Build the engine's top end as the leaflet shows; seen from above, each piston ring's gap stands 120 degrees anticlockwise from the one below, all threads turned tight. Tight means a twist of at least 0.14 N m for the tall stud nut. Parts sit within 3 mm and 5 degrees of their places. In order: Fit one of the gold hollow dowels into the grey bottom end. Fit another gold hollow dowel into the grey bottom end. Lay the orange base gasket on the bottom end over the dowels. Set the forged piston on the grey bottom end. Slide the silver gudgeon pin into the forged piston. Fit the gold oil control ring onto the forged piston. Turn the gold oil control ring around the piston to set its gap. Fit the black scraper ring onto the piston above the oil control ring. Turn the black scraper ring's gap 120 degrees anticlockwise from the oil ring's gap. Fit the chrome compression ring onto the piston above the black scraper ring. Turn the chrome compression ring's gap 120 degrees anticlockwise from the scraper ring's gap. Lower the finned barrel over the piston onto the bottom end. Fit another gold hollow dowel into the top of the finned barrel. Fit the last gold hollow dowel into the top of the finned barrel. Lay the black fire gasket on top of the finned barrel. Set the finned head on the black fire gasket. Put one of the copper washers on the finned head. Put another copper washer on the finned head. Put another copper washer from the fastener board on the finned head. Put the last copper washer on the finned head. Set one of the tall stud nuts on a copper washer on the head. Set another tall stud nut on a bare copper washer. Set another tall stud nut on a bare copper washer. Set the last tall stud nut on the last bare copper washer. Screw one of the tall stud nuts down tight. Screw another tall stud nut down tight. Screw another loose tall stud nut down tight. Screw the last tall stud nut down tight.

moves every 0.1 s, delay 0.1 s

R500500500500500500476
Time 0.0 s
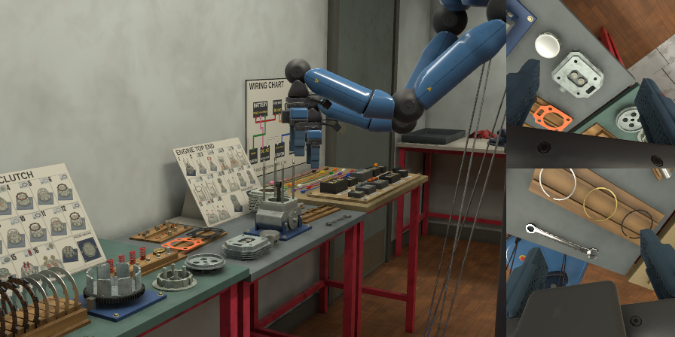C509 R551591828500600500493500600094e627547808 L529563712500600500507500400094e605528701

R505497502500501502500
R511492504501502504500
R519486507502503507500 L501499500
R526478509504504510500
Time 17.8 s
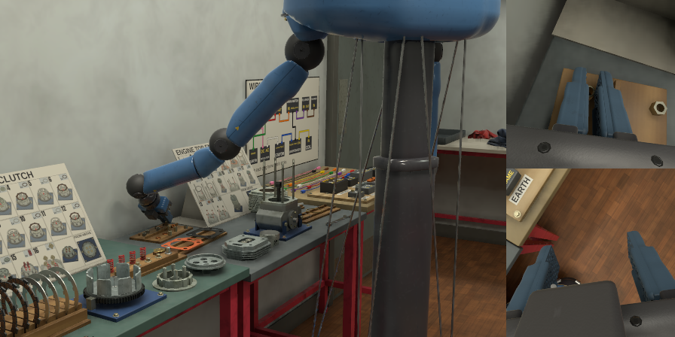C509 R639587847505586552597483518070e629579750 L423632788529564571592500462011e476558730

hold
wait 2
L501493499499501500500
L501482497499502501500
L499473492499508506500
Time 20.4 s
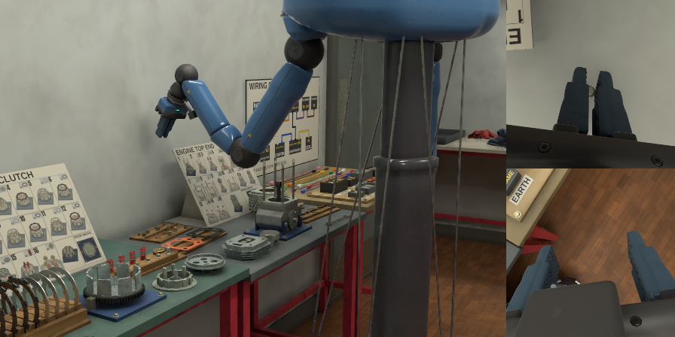C509 R639587847505586552597483518070e629579750 L420557787457585530426485434011e491566740

L506483523479523516500
L507485524478522515500
L509487526477522513500
L510489527476522511500
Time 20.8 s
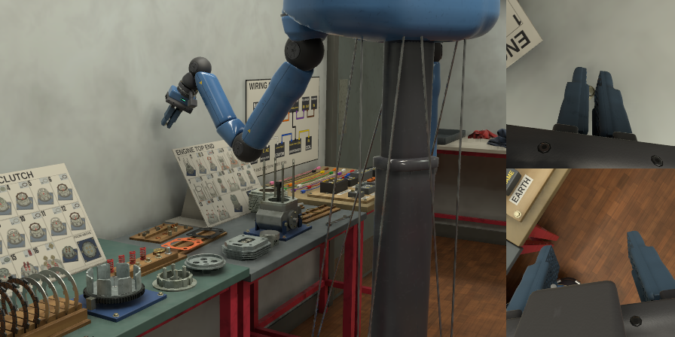C509 R639587847505586552597483518070e629579750 L422550797446582519417451473011e493563750

L512491528475522509500
L513494529474521508500
L515497529473521507500
L517500529473521505500
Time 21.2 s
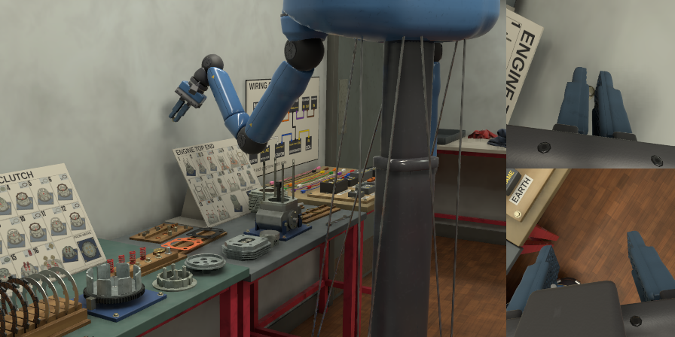C509 R639587847505586552597483518070e629579750 L428547810439579506424440523011e496559762

L519503529472520503500
L522508527471519502500
L525512525471518502500
L528517520471517501500
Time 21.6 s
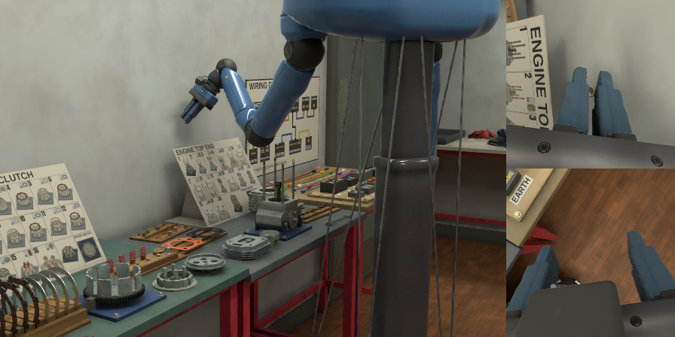C509 R639587847505586552597483518070e629579750 L435548821436576493438454563011e503554772

L530521515472516501500
L528523508475513501500
L523522502480510501500
L517517499486507501500
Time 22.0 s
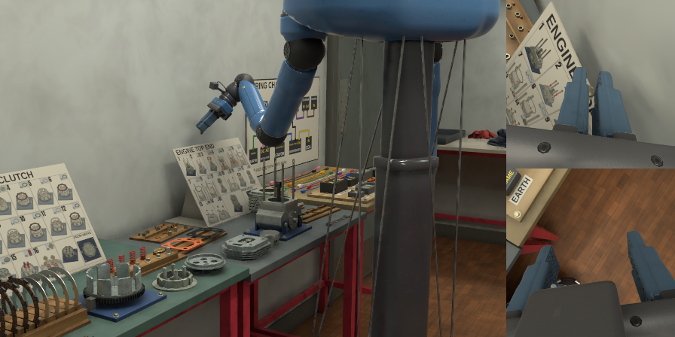C509 R639587847505586551597483518070e629579750 L449558829431568475458490590011e512554776

L511512498492505501500
L506505499497502500500
L502502499499500500500
L500500500500500500500
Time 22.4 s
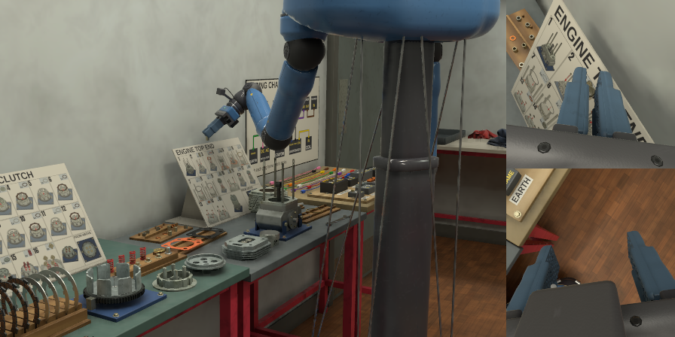C509 R639587847505586552597483518070e629579750 L453563828428564473464500593011e516557774

hold
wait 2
B499498501
B495495502
B490490504
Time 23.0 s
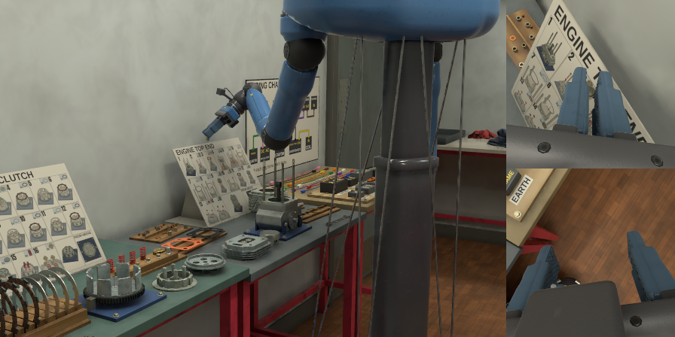C509 R639587847505586552597483519070e629579750 L453563828428564473464500593011e517557774

B485484507
B480478510
B476474512
B473471513
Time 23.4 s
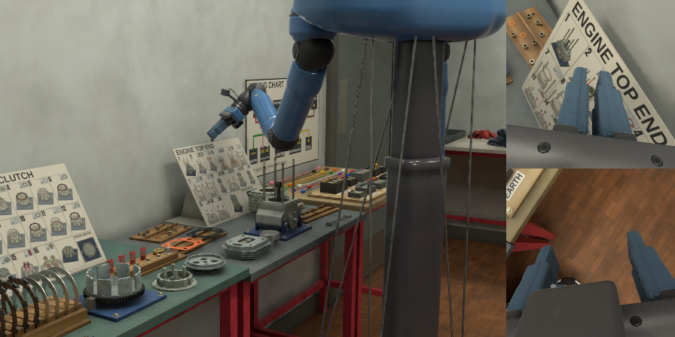C509 R644587846504586552596483521070e637579748 L459563823429564471462500593011e524557770

B471468514
B468465515
B467463516
B466462517
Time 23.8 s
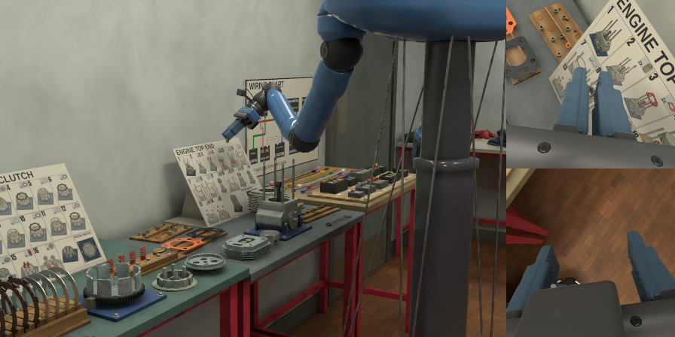C509 R658587843502586552595483525070e655579744 L474563811430564468458500591011e541557761

B466462517
B466463517
B468465516
B470468515
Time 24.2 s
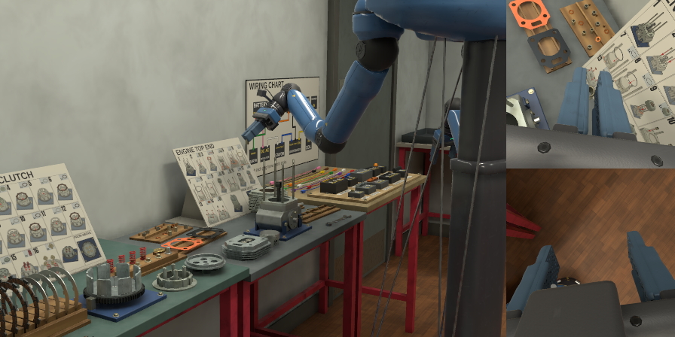C509 R672587840499586552594483529070e676579742 L490563801432564465454500589011e561557753

B472471513
B476474511
B480478510
B484483508
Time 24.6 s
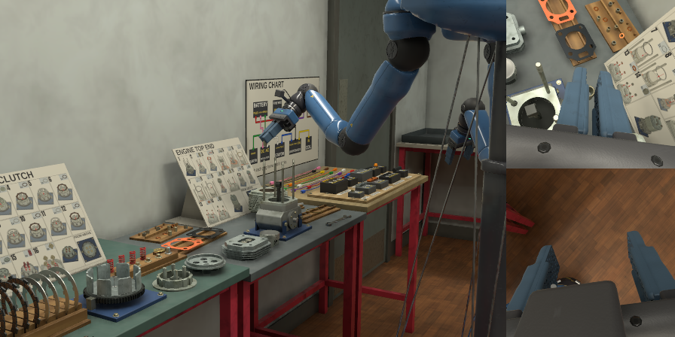C509 R686587838497586552593483534070e692579740 L507563789434564462450500587011e577557746

B489488505
B494494503
hold
hold
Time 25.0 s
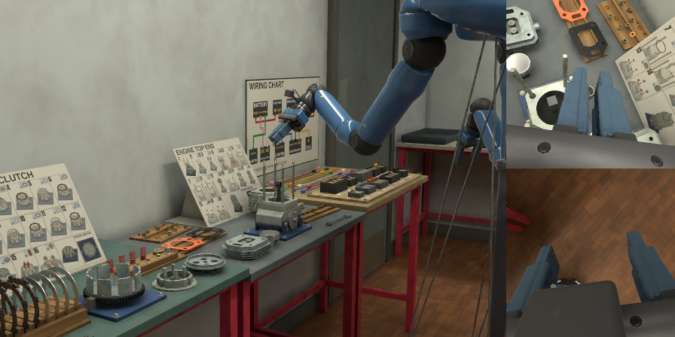C509 R692587837496586552592483535070e699579740 L513562786434564460448500586011e584557744

hold
hold
hold
hold
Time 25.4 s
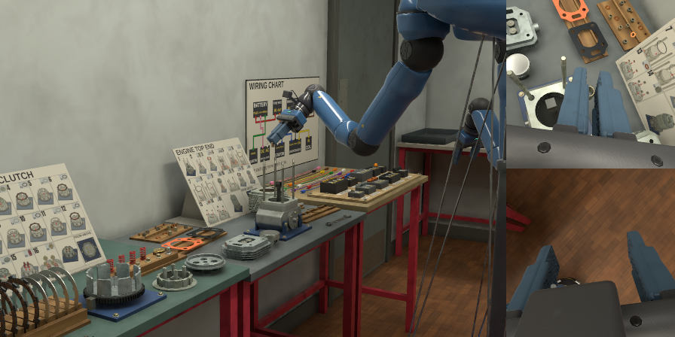C509 R691587837496586552592483535070e699579739 L512563786435564460448500586011e584557744

hold
hold
hold
L497509500
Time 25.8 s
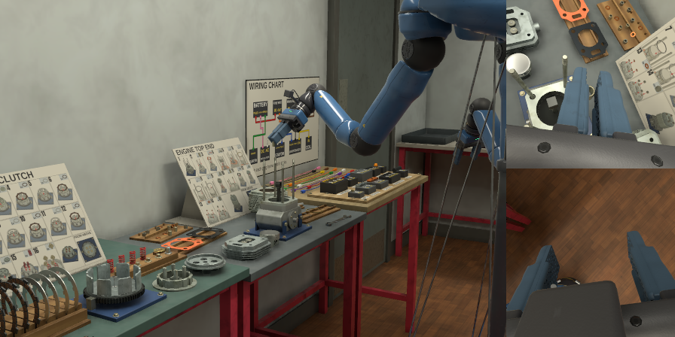C509 R691587837496586552592483535070e699579739 L513563786434564460448500586011e584557744

L495516500
L497518500
L499515500
L500509500
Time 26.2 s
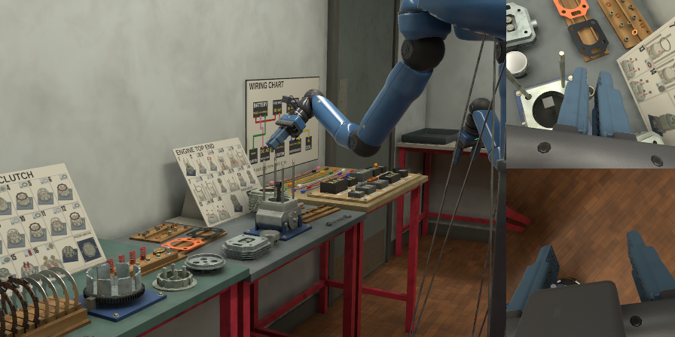C509 R691587837496586552592483535070e699579739 L511569786434564460448500585011e584558742

hold
hold
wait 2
L503499501
L506500502
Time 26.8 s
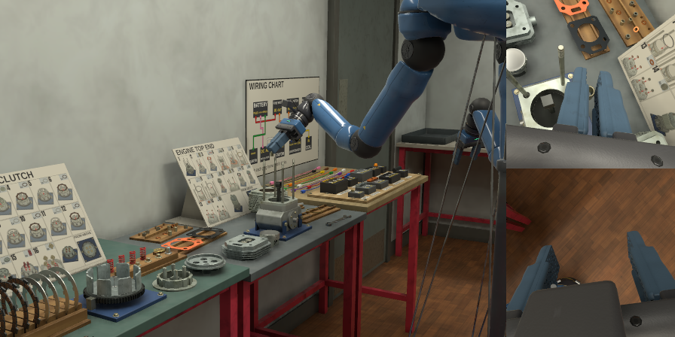C509 R691587837496586552592483535070e699579739 L511571786434564460448500586011e584559742

L507500502
L506499501
L503499501
hold
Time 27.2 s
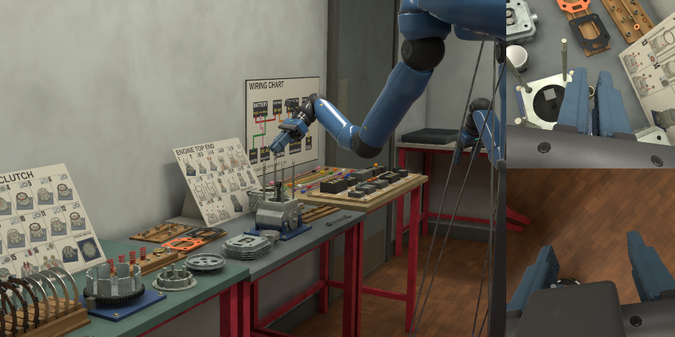C509 R691587837496586552592483535070e699579739 L513571787434564460448500586011e585559742

L500500500
hold
hold
L501502500
L501505500
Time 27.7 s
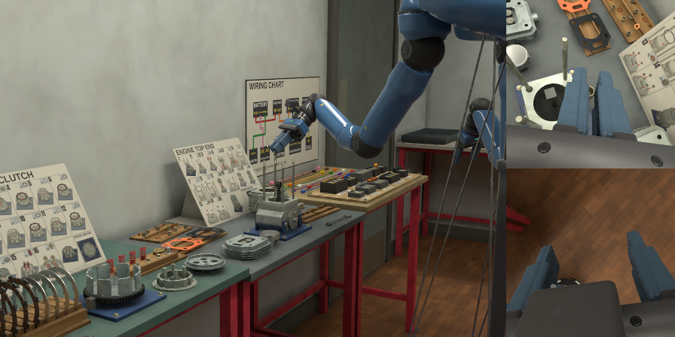C509 R691587837496586552592483535070e699579739 L514571787434564460448500586011e585559742

L500507500
L500506500
hold
L500501500
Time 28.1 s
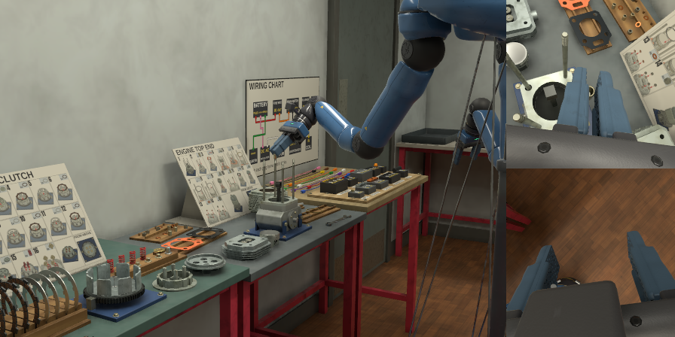C509 R691587837496586552592483535070e699579739 L514574787434564460448500585011e586559741

hold
hold
L500511499
L500523499
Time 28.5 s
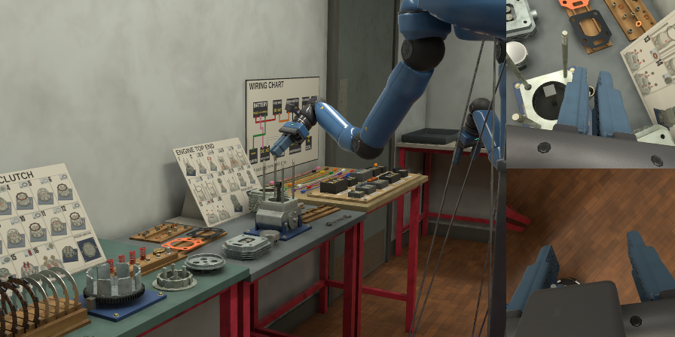C509 R691587837496586552592483535070e699579739 L514574787434564460448500585011e586560741

L500531500
L501535500
L501537500
L500536500
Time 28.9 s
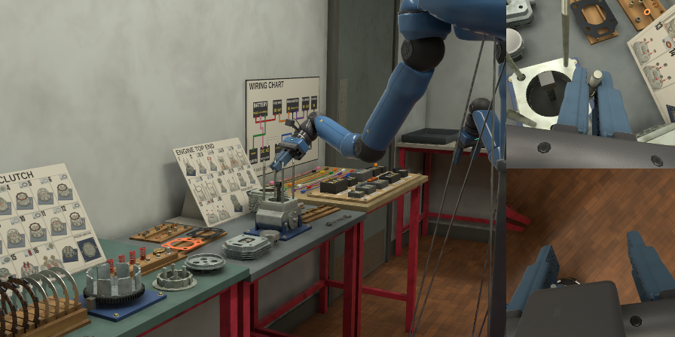C509 R691587837496586552592483535070e699579739 L514589787434564460448500585011e587562739

L500532500
L501527500
L501520500
L500513500500500499500
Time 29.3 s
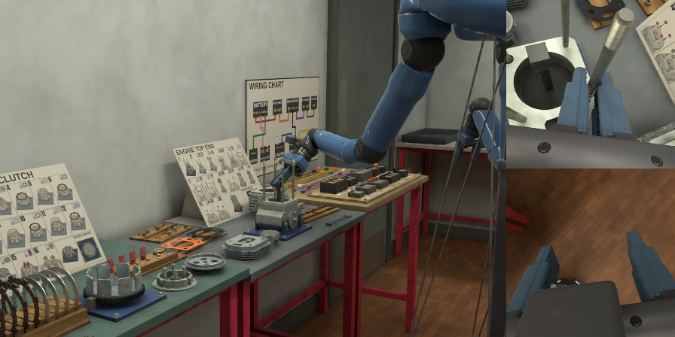C509 R691587837496586552592483535070e699579739 L514601787434564460448500585011e587562738

L500508500
L500505500
L500504500
L500504500
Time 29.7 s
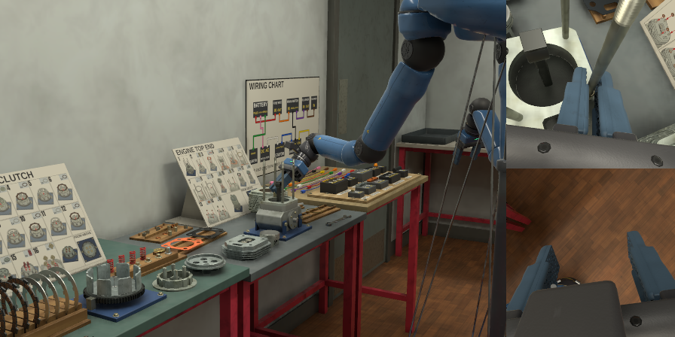C509 R691587837496586552592483535070e699579739 L514606787435565460448500585011e587562738

hold
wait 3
L500500500500500500510
L500500500500500500509
hold
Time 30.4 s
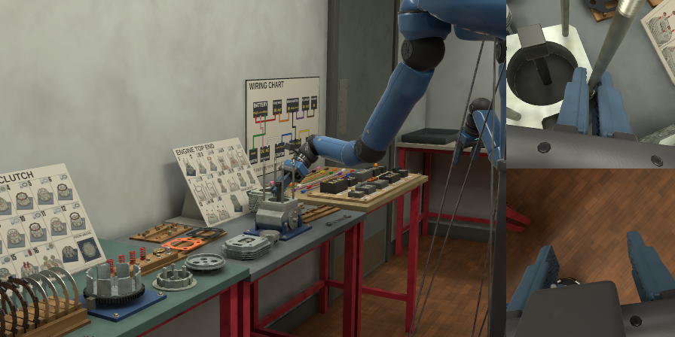C509 R691587837496586552592483535070e699579739 L514607787435565460448500585011e587562739

hold
hold
hold
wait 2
L501489500
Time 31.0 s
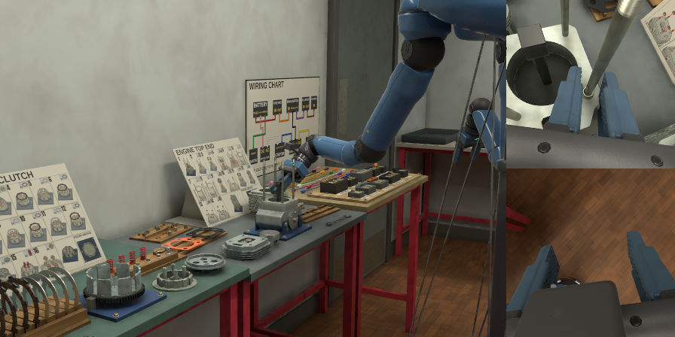C509 R691587837496586552592483535070e699579739 L514607787435565460448500585020e587562739

L500477500
L500470499
L500467499
L500465500
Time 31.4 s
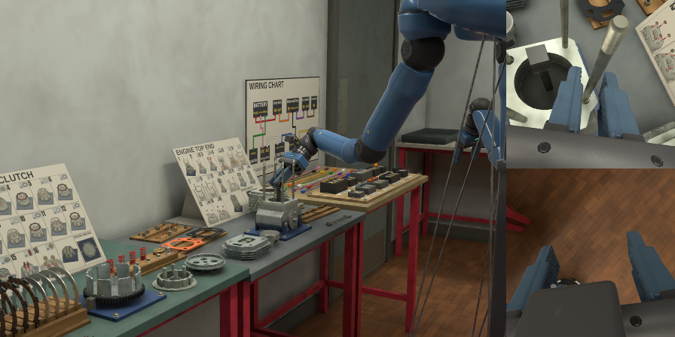C509 R691587837496586552592483535070e699579739 L514599787435565460448500586020e587562738

L500464500
L500465500
L500465500
L500465500
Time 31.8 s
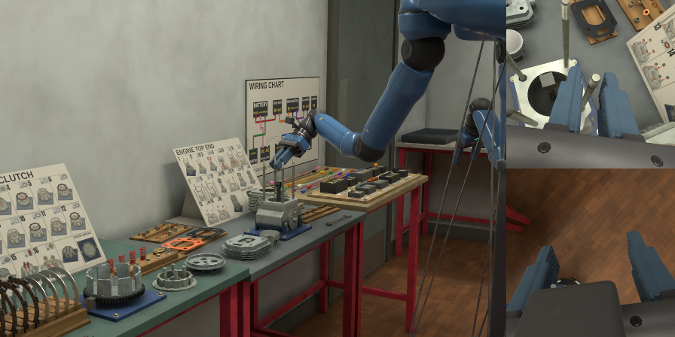C509 R691587837496586552592483535070e699579739 L514583787435565460448500586020e587561740

L498465499501499500500
L493466500506495500500
L486469500512490500500
L479476498520486501500
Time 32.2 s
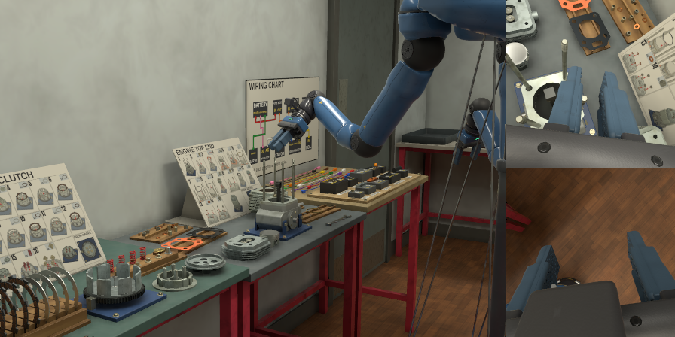C509 R691587837496586552592483535070e699579739 L513568787436566461446497584020e584557743

L474484497526482501500
L474494495527479500500
L477503494526477498500
L480510493524475497500
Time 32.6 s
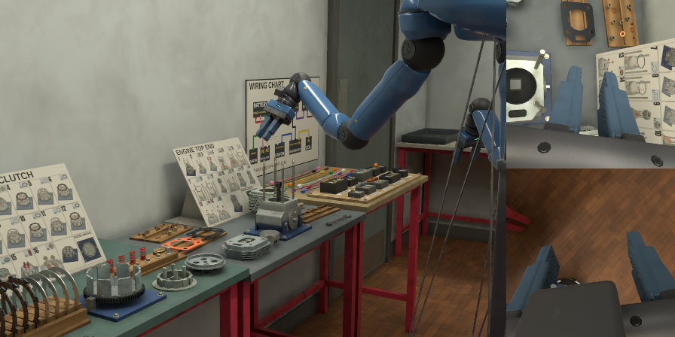C509 R691587837496586552592483535070e699579739 L502560785445578471426470560020e574552744

L482513493523474495500
L484517492521473494500
L486518491519471492500
L488519491517470491500
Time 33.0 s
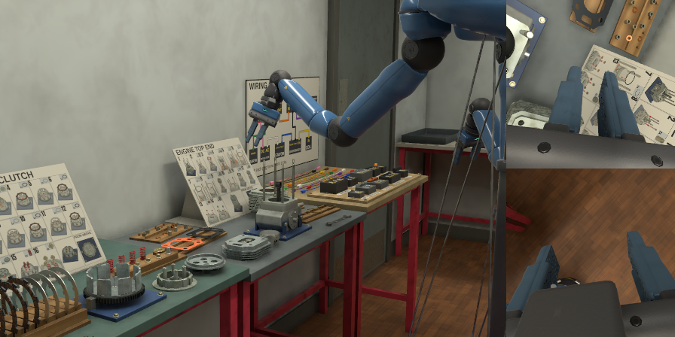C509 R691587837496586552592483535070e699579739 L494566782460590481409462514020e565549740

L489520491515470491500
L490521491515470491500
L490521491516470492500
L491521491515469493500
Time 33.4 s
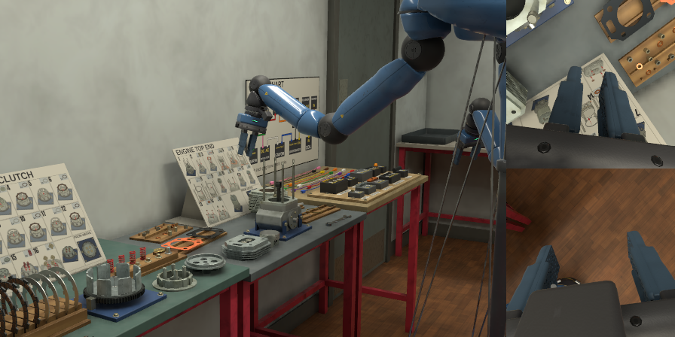C509 R691587837496586552592483535070e699579739 L489575778480598491410478462020e558547735

L492521491515469492500
L493522491514469491500
L494522491513469490500
L495521491512469490500
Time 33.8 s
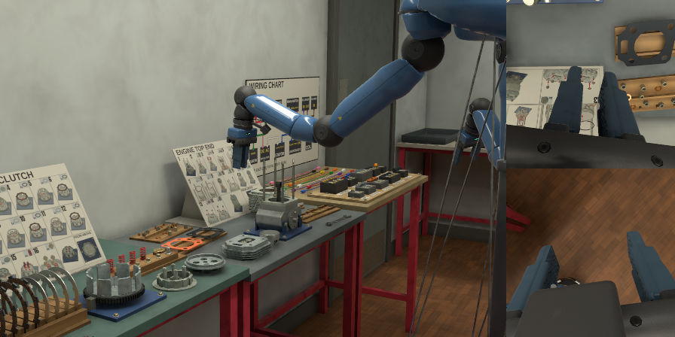C509 R691587837496586552592483535070e699579739 L485585774493599507437501422020e554548728

L495521491512469489500
L496521491512469488500
L497521490511469488500
L497520490510469487500
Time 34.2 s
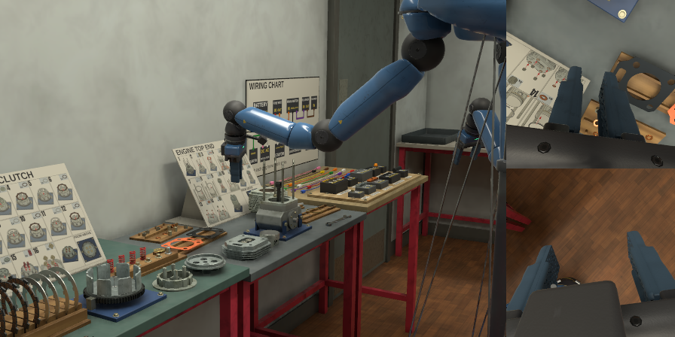C509 R691587837496586552592483535070e699579739 L483595770502597524482524405020e552551720

L497519491510469486500
L498520491510470486500
L499520490510470485500
L499519490510470484500
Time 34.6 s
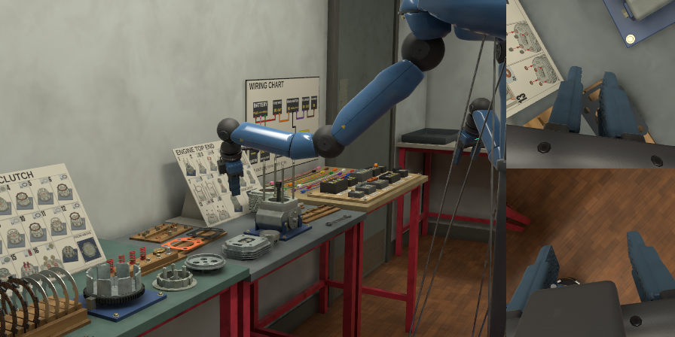C509 R691587837496586552592483535070e699579739 L482604766507591541534537413020e552555712

L499519490510471484500
L499518490510471483500
L500518490509472482500
L500518490509473482500
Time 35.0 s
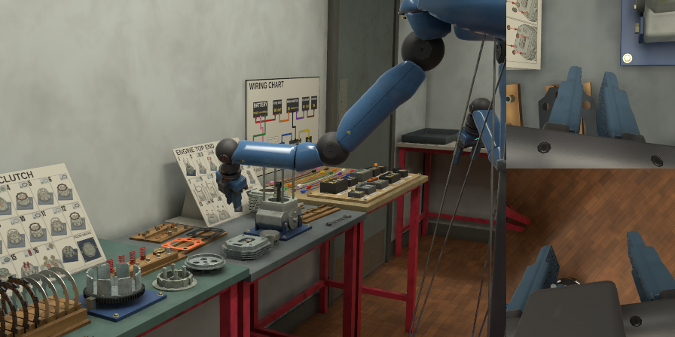C509 R691587837496586552592483535070e699579739 L482613762506581558576534445020e555559706

L500517490510474483500
L501514490509477484500
L501512492507481487500
L500509494505486490500
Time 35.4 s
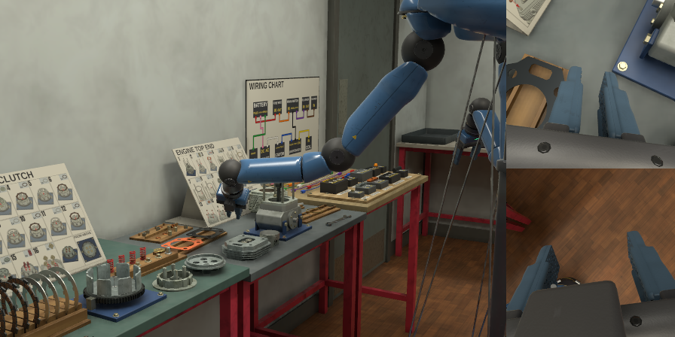C509 R691587837496586552592483535070e699579739 L482620758501572570596518480020e558562700

L501507495504490492500
L501505497504492494500
L500504498503493495500
L500502498502496497500
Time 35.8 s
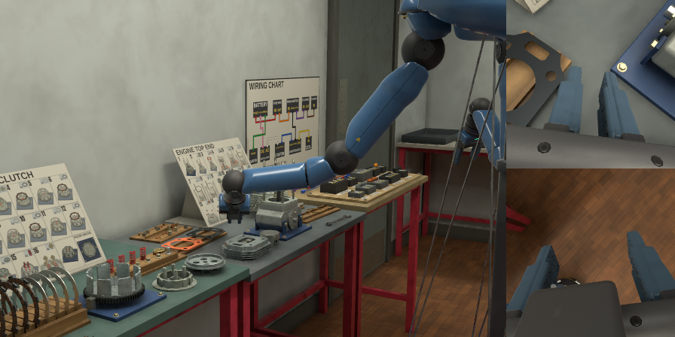C509 R691587837496586552592483535070e699579739 L482623755497566575600503501020e560564698

hold
hold
hold
B501501500
B506503502
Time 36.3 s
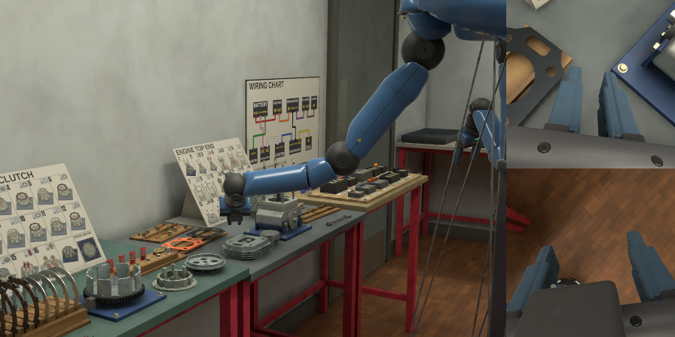C509 R691587837496586552592483535070e699579739 L482624755496564577600500506020e560564697

B512506505
B519509508
B524512510
B529514511
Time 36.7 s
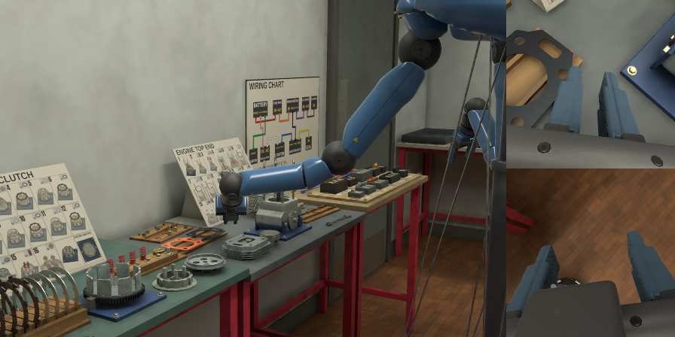C509 R685587840495585552592483537070e694579742 L477624754494564577600500507020e556564698

B532516512
B535517514
B536518515
B536518514
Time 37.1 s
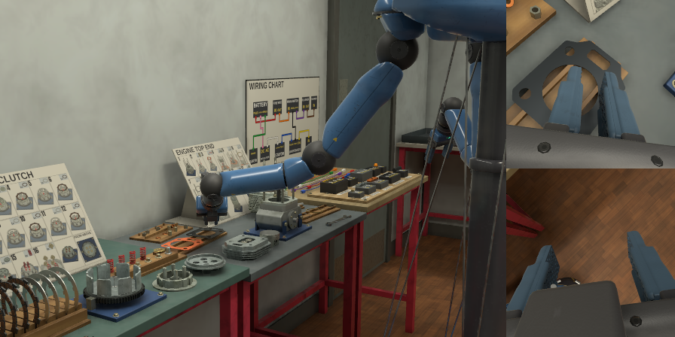C509 R668587847494586551590483540070e679579751 L463624754492564576599500510020e542564701

B535518514
B533517514
B531515513
B527513510
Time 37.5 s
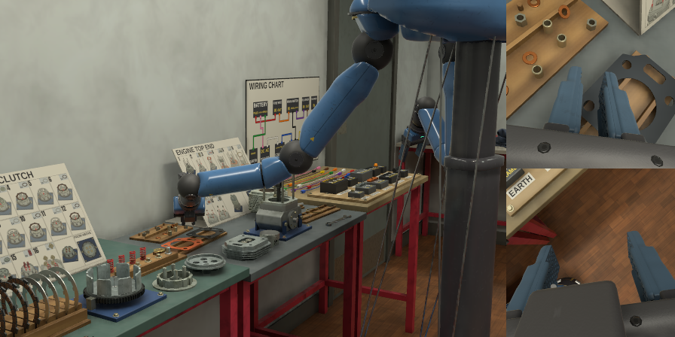C509 R643587856491586551588483544070e661579759 L443624753488564576599500515020e526564704

B522511508
B516508507
B510505505
B504502502
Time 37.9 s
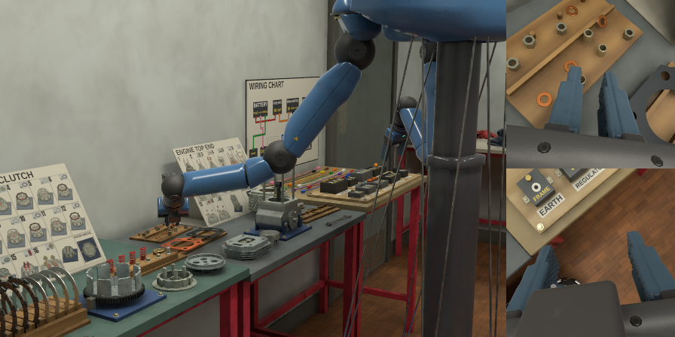C509 R628587860490586551587483547070e649579764 L431625752486564575598500518020e516564705

hold
hold
hold
hold
